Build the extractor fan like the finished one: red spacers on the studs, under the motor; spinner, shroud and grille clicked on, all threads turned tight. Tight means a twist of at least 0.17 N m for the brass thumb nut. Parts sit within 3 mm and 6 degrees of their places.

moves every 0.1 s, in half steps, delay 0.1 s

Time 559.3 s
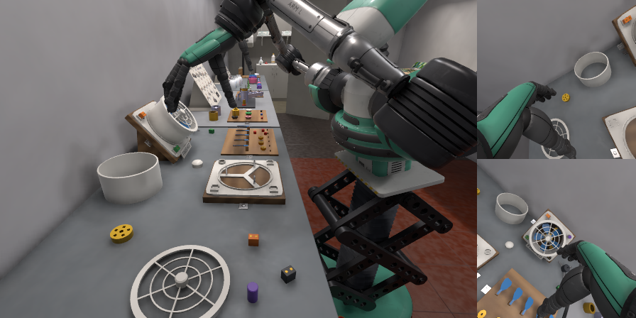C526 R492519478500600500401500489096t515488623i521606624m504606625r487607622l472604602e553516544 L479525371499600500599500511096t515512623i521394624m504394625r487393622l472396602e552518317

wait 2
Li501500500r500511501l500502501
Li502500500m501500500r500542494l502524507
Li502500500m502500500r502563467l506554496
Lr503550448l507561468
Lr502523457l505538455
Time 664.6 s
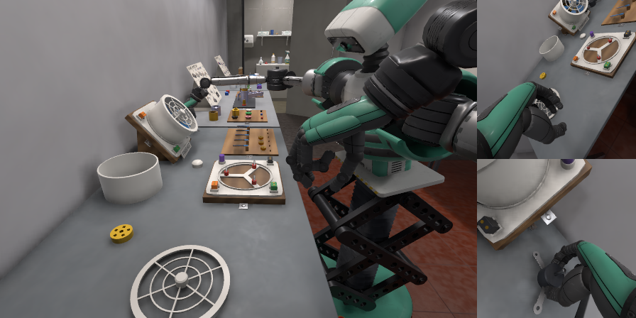C526 R434588523499600499404499472039t515520624i524573625m507573625r490540561l479539555e540537538 L528545329500600500588500452024t515473624i524433625m506434625r490459566l479461560e622534302

Rt501517496i499491498m500492497r500501497l500500498
Rt501514497i499492498m500493498l500501498
R500498500t501508499i500495499m500496499r500501498
R500490500t501509499r500501498l500501499
R500480500t501513498i499493499m500494499l500501499
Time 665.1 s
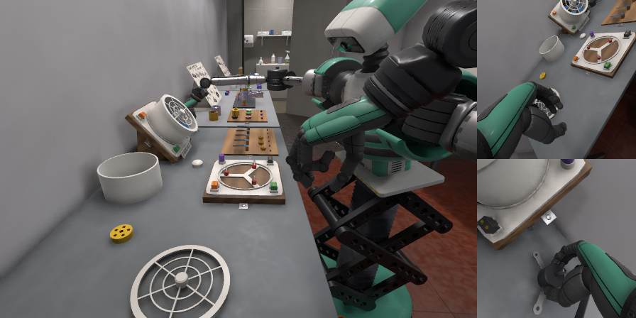C526 R434588523499600499404499472040t515519624i524574625m506573625r490541558l479540552e540537538 L528545329500600500588500452024t515473624i524433625m506434625r490459566l479461560e622534302

R500472500t501517497i499492499m500493498r499501499
R502468501r499501499l500501499
R500464500t501518497m500492498r500502499
R501466498t501518496i499491498
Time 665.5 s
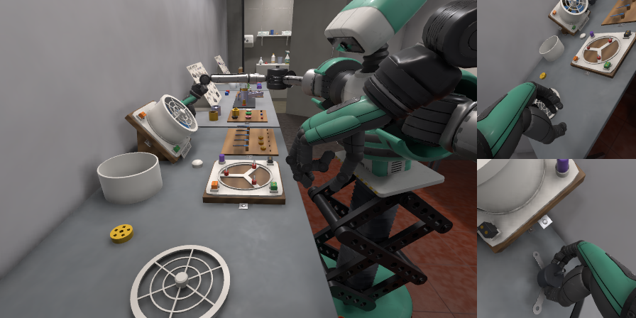C526 R434584523499600500404499472039t515519624i524574626m506573625r490542556l478541551e540536539 L528545329500600500588500452024t515473624i524433625m506434625r490459566l479461560e622534302

R501478498t501517497
Rt501515497i499492498m500493498
Rt501514497m500494498
Rt501513498i499493499
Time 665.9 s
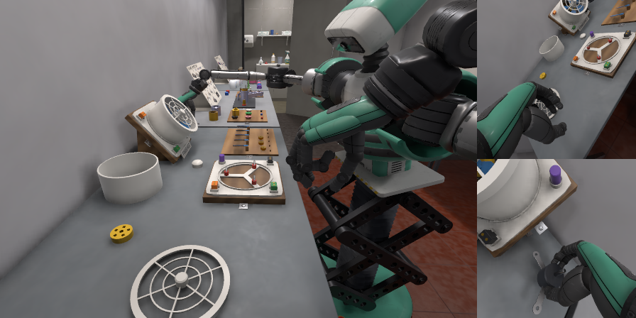C526 R434579523499600499404499472039t515519624i524573625m506573625r490543556l478542551e540534539 L528545329500600500588500452024t515473624i524433625m506434625r490459566l479461560e622534302

R500494500t501514497
R501472498t501516497i499492499m500493498
R503444497
R508418490e496470498
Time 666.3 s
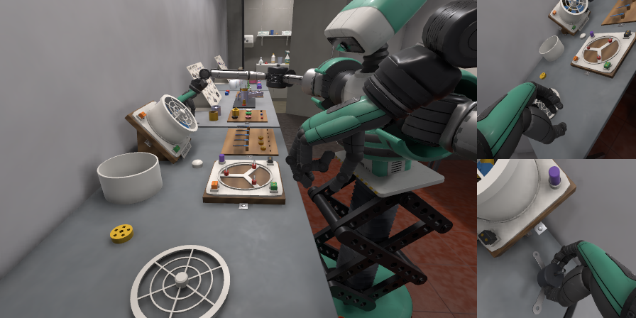C526 R434577523500600499404499472040t515519624i524574626m506573625r490543556l478542551e540534538 L528545329500600500588500452024t515473624i524433625m506434625r490459566l479461560e622534302

R511402483t501515497e499464497
R518396471
R526400459501498498500
R534410443501492498500
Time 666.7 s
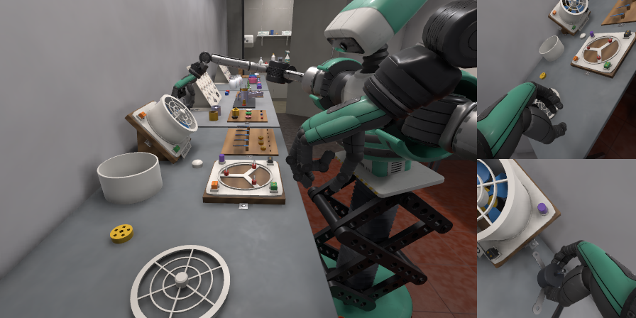C526 R436559519499600499404499473039t515519624i524574626m506573625r490543556l478542551e541528538 L528545329500600500588500452024t515473624i524433625m506434625r490459566l479461560e622535302

R542424431500484500500
R548442420500480500500t501514497m500494498
R553456414500478500500
R558472407500478500500e508490506
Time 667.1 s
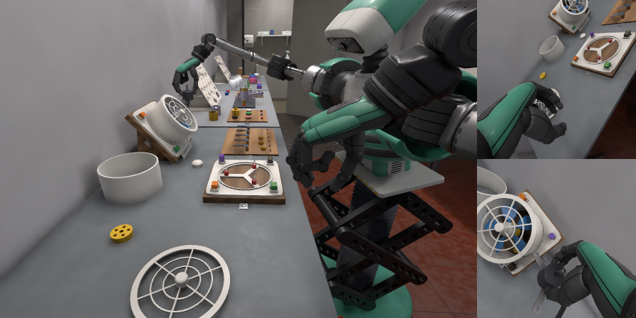C526 R444543506499600500407499464040t515519624i524574626m506573625r490543556l478542551e542524538 L528545329500600500588500452024t515473624i524433625m506434625r490459566l479461560e622534302

R558482405500480500500t501515497m500493498e508492506
R558492405498482499500t501517497i499491498m500492498e502494501
R557500404499482497500t501518497e497498497
R557498404499482497500e496494494
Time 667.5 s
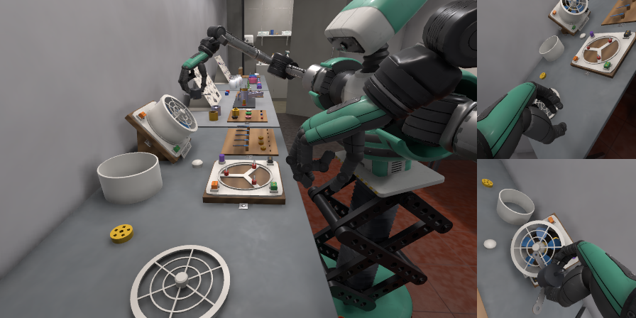C526 R456539486499600500413499451039t515519624i524573626m506573625r490543556l478542551e543523539 L528545329500600500588500452024t515473624i524433625m506434625r490459566l479461560e622534302

R557498402500482500500e490492492
R559498403500482500500t501516497m500493498e486490486
R559500403498482499500t501514497i499492498m500494498e485490485
R557500404498482499500t501513498i499493499
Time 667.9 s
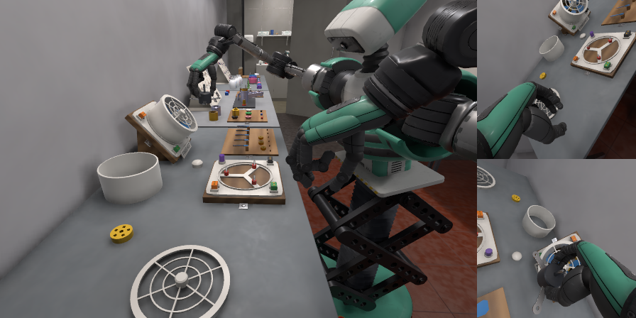C526 R467539466499600500420499440039t515519624i524573625m506573625r490543556l478542551e541521538 L528545329500600500588500452024t515473624i524433625m506434625r490459566l479461560e622534302

R557498404500482500500
R558498405501484498500t501515497
R558498405498484499500
R557504404498482499500e469482459
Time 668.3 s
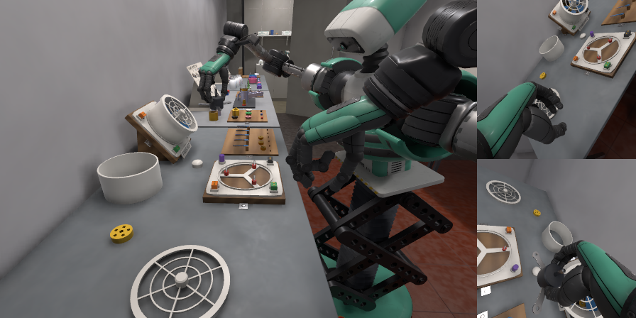C526 R479539446499600500428500431040t515519625i524573626m507573625r490543556l478542551e536519532 L528545329500600500588500452024t515473624i524433625m506434625r490459566l479461560e622534302

R557510404500480500500t501514498e469484459
R555522408500480500500e469490459
R553538414498480499500e469500459
R546556424498482499500e474506463
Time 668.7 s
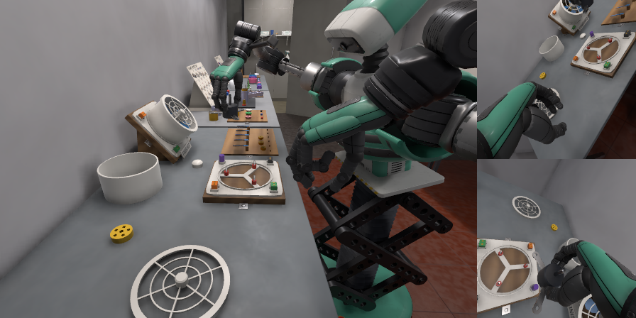C526 R491542426499600500438499421040t515519625i524574626m507573625r490543556l478542551e529516524 L528545329500600500588500452024t515473624i524433625m506434625r490459566l479461560e622534302

R539576436498488499500e475514466
R528590453t501512498m500495499
R517596468i499493499
R509586484500500500500t501511498i499494499
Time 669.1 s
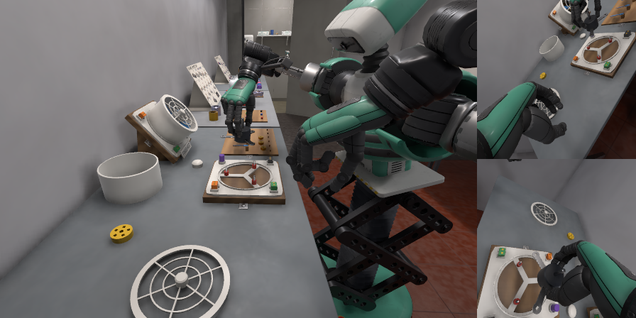C526 R499557412500600499446499416040t515519625i524574626m507573625r490543556l478542551e524519517 L528545329500600500588500452024t515473624i524433625m506434625r490459566l479461560e622534302

R505570493
R503552499
R502536501e499510502
R500518500
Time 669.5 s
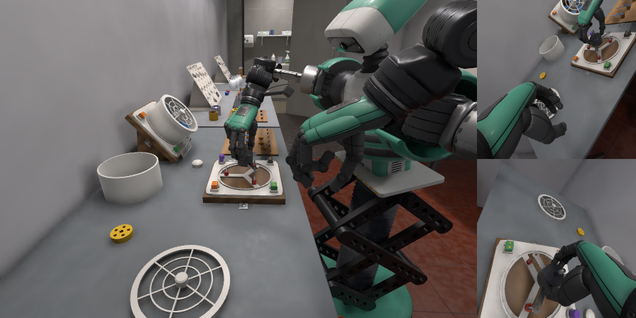C526 R500572410500600499446499416040t515519625i524574626m507574625r490543556l478542551e522525515 L528545329500600500588500452024t515473624i524433625m506434625r490459566l479461560e622534302

Rt501512498i499493499
hold
Rt501513498
hold
Rt501512498
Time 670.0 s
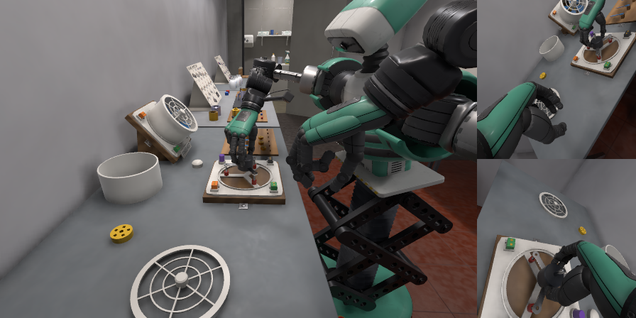C526 R500575410500600499446499416040t515519625i524574626m507574625r490543556l478542551e522525515 L528545329500600500588500452024t515473624i524433625m506434625r490459566l479461560e622534302

R499500502498500499500
R498504504
R498504504498500499500
Rt500511498
hold
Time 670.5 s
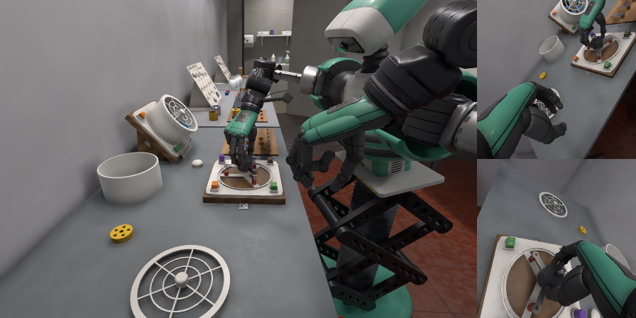C526 R500576410500600498446499416040t515519625i524574626m507574625r490543556l478542551e522526516 L528545329500600500588500452024t515473624i524433625m506434625r490459566l479461560e622534302

R501498498
hold
hold
R501500498499500497500
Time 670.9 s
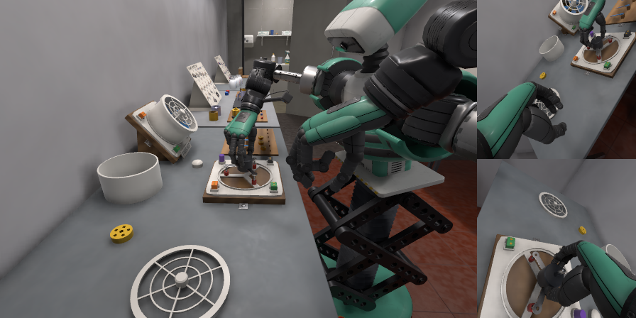C526 R500576410500600498446499416040t515519625i524574626m507574625r490543556l478542551e522526516 L528545329500600500588500452024t515473624i524433625m506434625r490459566l479461560e622534302

hold
R501500498
hold
hold
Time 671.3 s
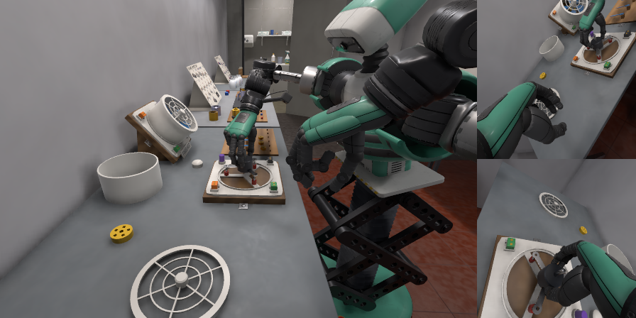C526 R500576410501600498446499416040t515519625i524574626m507574625r490543556l478542551e522526516 L528545329500600500588500452024t515473624i524433625m506434625r490459566l479461560e622534302

hold
R501500503
R501500503501500503500
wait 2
R500502500500502500500
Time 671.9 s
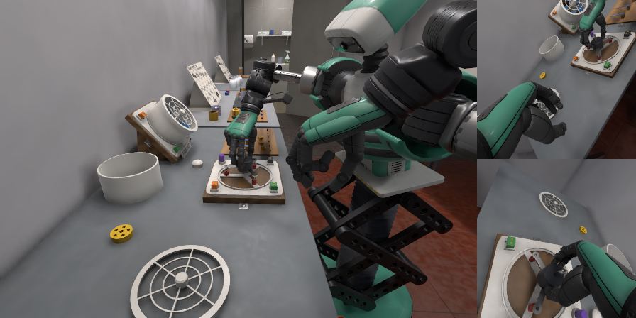C526 R500576410500600498446499416040t515519625i524574626m507574625r490543556l478542551e522526516 L528545329500600500588500452024t515473624i524433625m506434625r490459566l479461560e622534302

R500504500499502502500t502512498m499495499
hold
hold
hold
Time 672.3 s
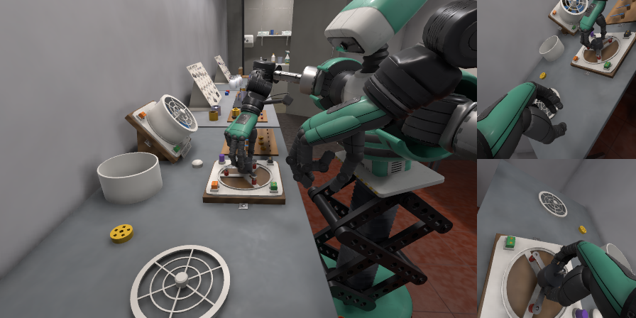C526 R500577410500600498445498417040t515519625i524574626m506573626r490543556l478542551e522527516 L528545329500600500588500452024t515473624i524433625m506434625r490459566l479461560e622534302

R500506500
R500512500
R500516500t501511498i500494499m500496499
R502514501
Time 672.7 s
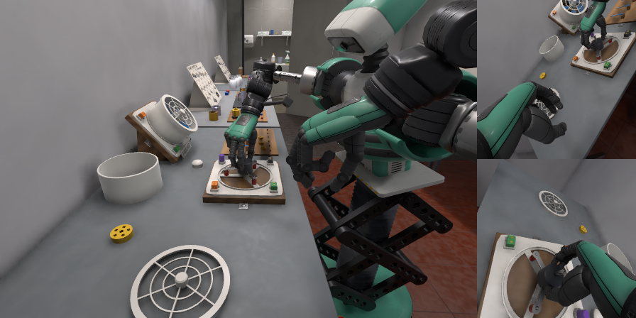C526 R500578410499600498445498417040t515519625i524574626m506573626r490543556l478542551e522527516 L528545329500600500588500452024t515473624i524433625m506434625r490459566l479461560e622534302

R502508501
hold
R500500500
Rt500512498i499493499m500495499
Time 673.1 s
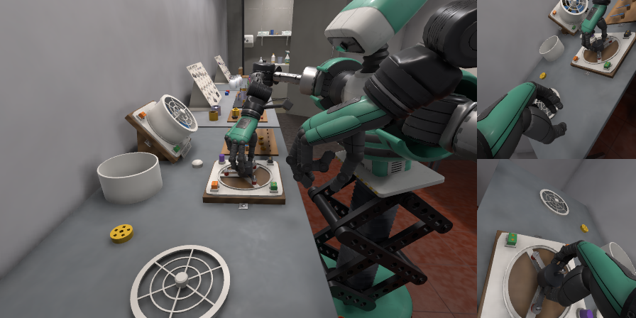C526 R500580410499600498445498417040t515519624i524574626m506573626r490543556l478542551e522528516 L528545329500600500588500452024t515473624i524433625m506434625r490459566l479461560e622534302

hold
Rt500513498
R500502500t500510499i499495499m500496499
Rt500503500i500498500m500499500
Rt500499500i500501500m500501500
Rt500499500
Rt500498500i500502500m500502500
Rt500498500i500503500m500503500
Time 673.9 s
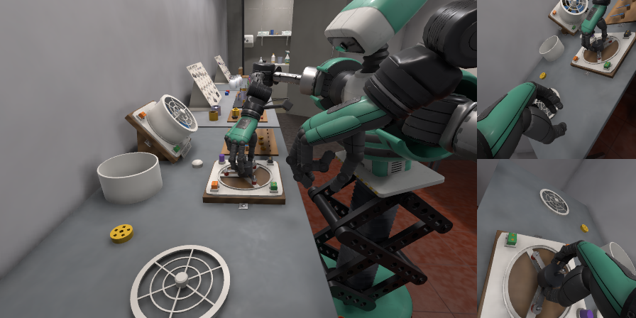C526 R500581410500600498445498417043t515517625i524575626m506575626r490543556l478542551e522528516 L528545329500600500588500452024t515473624i524433625m506434625r490459566l479461560e622534302

Rt500495500i500506500m500506500r500499501l500499501
Rt500496500r500499502
Rr500498506l500499504
Rr500499504l501499503
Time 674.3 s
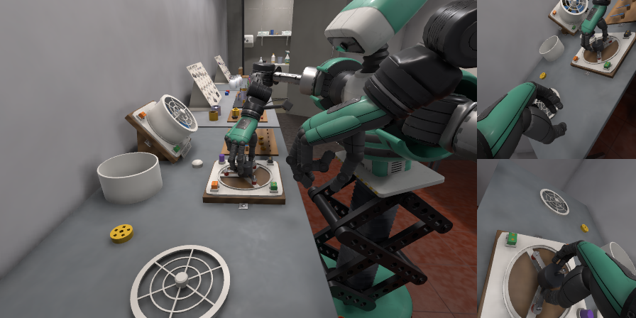C526 R500581410500600498445498417053t515513625i524581626m506580626r490542557l478541552e522529516 L528545329500600500588500452024t515473624i524433625m506434625r490459566l479461560e622534302

Rr500499507l501499506
Rr500499505
Rl500499504
R500496500i499500500l500500502
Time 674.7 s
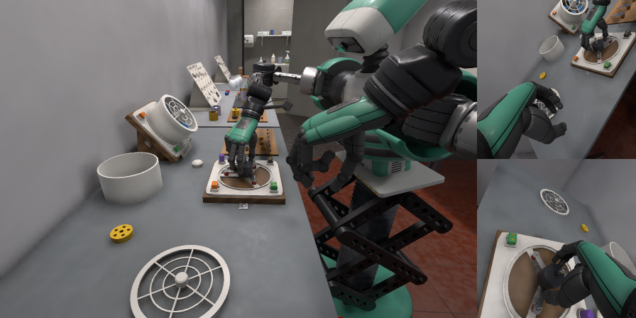C526 R500581410500600498445498417054t515512625i524581626m506581626r490540565l479539558e522528516 L528545329500600500588500452024t515473624i524433625m506434625r490459566l479461560e622534302

R500478500t500501500r500500501
R500456504m501499500
R506440518500494500500i500499500
R513438536500486500500t500502500i500497500m500497500e526474537
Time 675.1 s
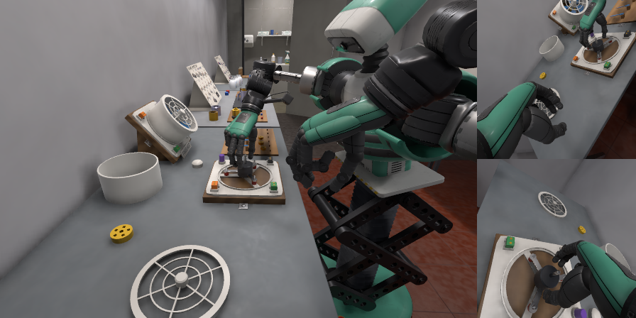C526 R500575411499600498445498416053t515513625i523581626m506580626r490540566l479539559e522527517 L528545329500600500588500452024t515473624i524433625m506434625r490459566l479461560e622534302

R522456563500472500500t500504499i500498499m500497499
R528482585500462500500t501512498i500495499m500494498r500500498l500500498
R531500597503456499500t500503500m500497500r499500500l501500500
R532504600503456499500t500504500i500497500m500497500
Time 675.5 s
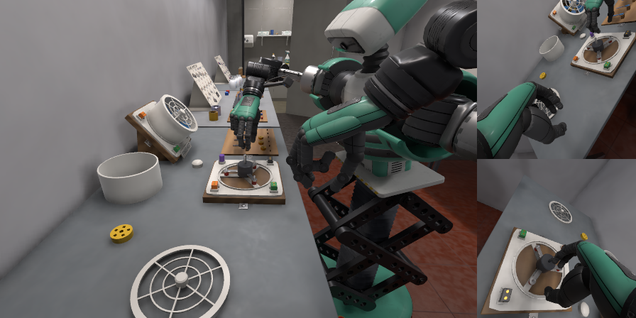C526 R505567424500600498464498407041t516520624i523577625m506576625r490540565l478539558e530526528 L528545329500600500588500452024t515473624i524433625m506434625r490459566l479461560e622534302

R533506598503456499500t500511499i500493500m500493499r500500498l500500499
R531506597500456500500t500503500i500497500m500496500r500500501l500500501
R531506597502454501500t500499500i500501500m500500501r500500501
R531508599503454499500t500504500i500497500m500497500r500501500l501500500
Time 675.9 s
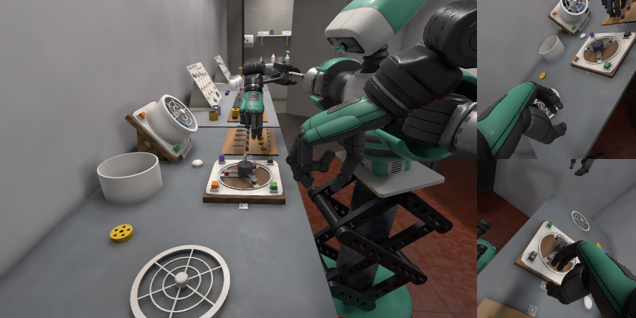C526 R512568444500600498494498400030t515526624i523572625m506570625r490540565l479539559e546531542 L528545329500600500588500452024t515473624i524433625m506434625r490459566l479461560e622534302

R532516595503454499500t500499500i500499500m500498500r500500501l500499500
R529528588503454499500t500501501i500496501m500497500r500500501
R521544565503470499500t500504500i500498500m500497500r500499500l500500501
R512558539t501516496i499493498m500493497r500500497l501501498
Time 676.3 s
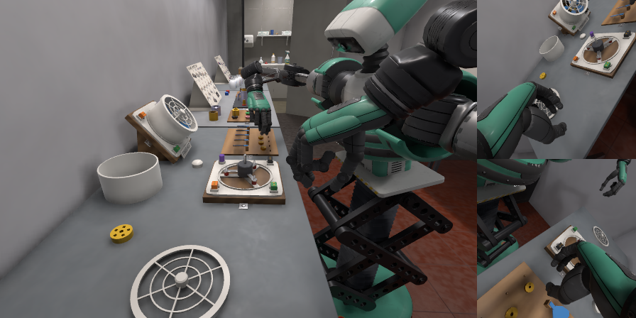C526 R518572463499600499526499403029t515525624i523570626m506569625r490540566l478538559e560534549 L528545329500600500588500452024t515473624i524433625m506434625r490459566l479461560e622534302

R504558517t500499500i500499500m500501500r500500499l500501500
R500544506m500503501r500500501
R499524502500498500500l500500501
R500508500
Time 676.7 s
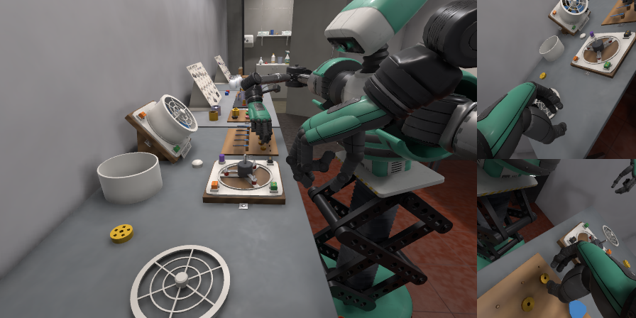C526 R519582467500600500528500404026t515527624i523568625m506568625r490540566l478539559e564536551 L528545329500600500588500452024t515473624i524433625m506434625r490459566l479461560e622534302

hold
hold
R502516501502500501500
R502530501
R502538501
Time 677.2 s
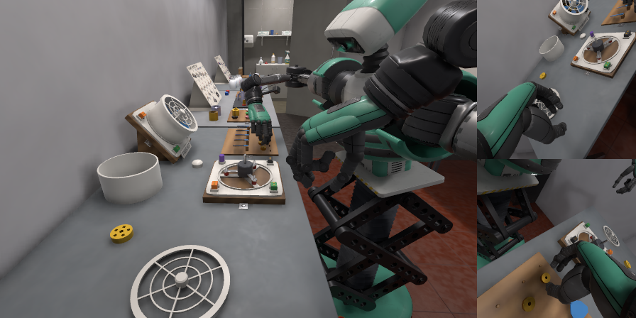C526 R519584467500600500528500404028t515525624i523568626m506568625r490540566l479539559e564536551 L528545329500600500588500452024t515473624i524433625m506434625r490459566l479461560e622534302

R502534501500502500500t500503500i500497500m500497500
R500520500t500505500i500494500m500495500
R500506500t500505500m500495500
Rt500505500i500495500m500495500
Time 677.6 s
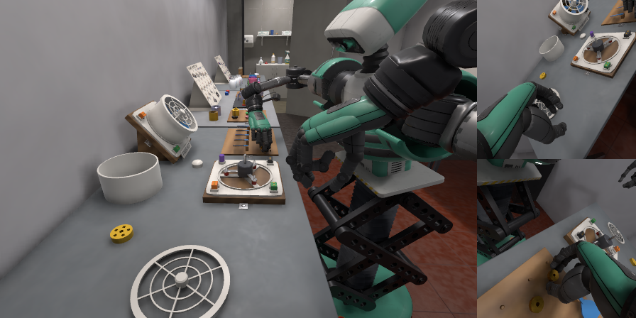C526 R520590467500600500528500404023t515527624i523566626m506566625r490540566l479539559e564537551 L528545329500600500588500452024t515473624i524433625m506434625r490459566l479461560e622534302

Rt500501500i500499500m500499500
Rt500507498i500496499m500497499r500500499l500500499
Rt501513496i499493498m500495498r500500497l500500497
Rt501516495i499491497m499493497l501500497
